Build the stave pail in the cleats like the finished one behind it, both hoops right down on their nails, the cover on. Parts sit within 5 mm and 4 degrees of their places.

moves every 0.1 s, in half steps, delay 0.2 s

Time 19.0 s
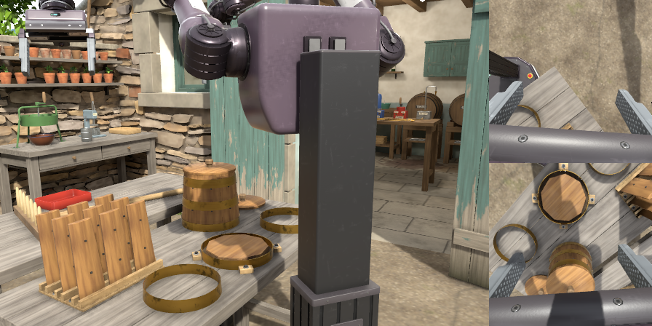C511 R482501592500600500405500469110e557420549 L408494459514587453404501474110e459438543

L486472504468504491500e499554531
L485472506466504491500
L483472511464504491500
L482474515464504489500
L481476519462504490500
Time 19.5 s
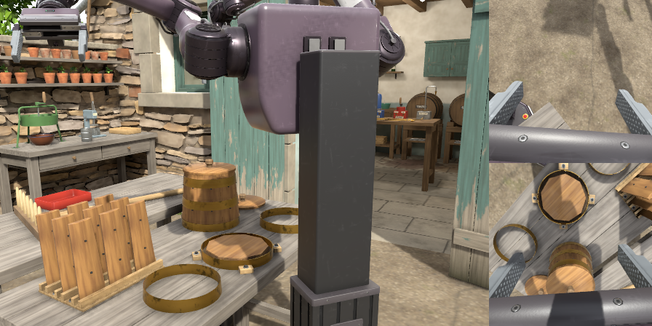C511 R482501592500600500405500469110e557420549 L403487461519567428403502477110e458454552

L479480523462504490500
L478484530460504490500
L477488534460504490500
L477494538460506488500
L478500540458506488500
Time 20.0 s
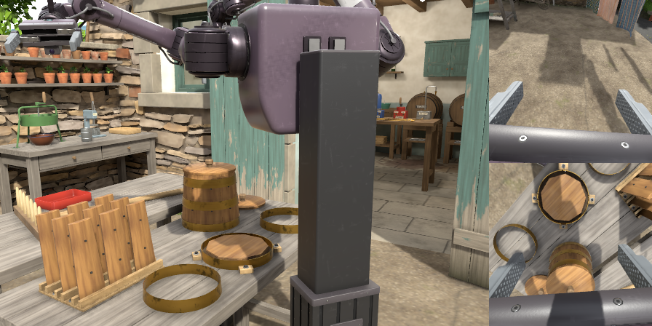C511 R482501592500600500405500469110e557419549 L396481468521533408402504479110e459474558

L478508542456506488500
L479516546456506490500
L479526548458508488500
L481536547456508488500
L485544545456508488500
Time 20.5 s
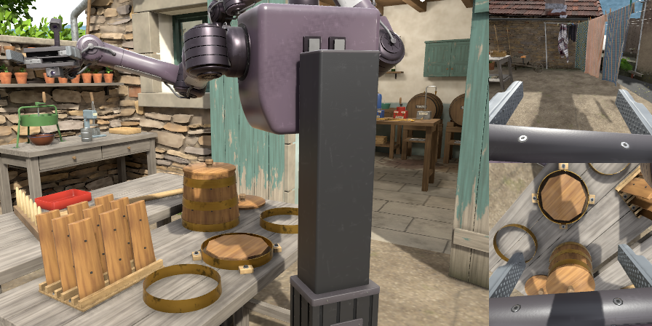C511 R482501592500600500405500469110e557419549 L389484481516491402402506483110e462497558

L488550540456508488500
L491554536456510490500
L494554527456512492500
L494544517457512498500
L494526511460514504500
